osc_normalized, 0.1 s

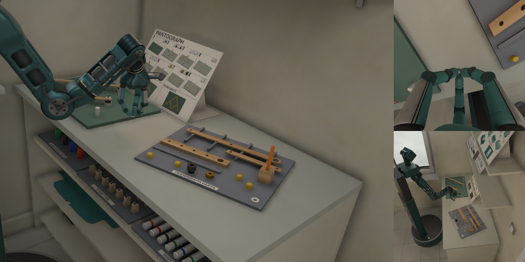R 374 -297 873, 0 -1 -100, -99 -13 0, 7, tips 0 -12 152, 10 6 152, -11 6 152. Base. Camera -748 -718 1393, 89 16 -43, 23 -97 12

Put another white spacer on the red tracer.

[0.077, 0.128, -0.007, 0.001, -0.002, 0.096, 1.00, 0.000, 0.000, 0.000, 0.000, 0.000, 0.000, 0.000, 0.000, 0.000, 0.000, 0.000, 0.000]
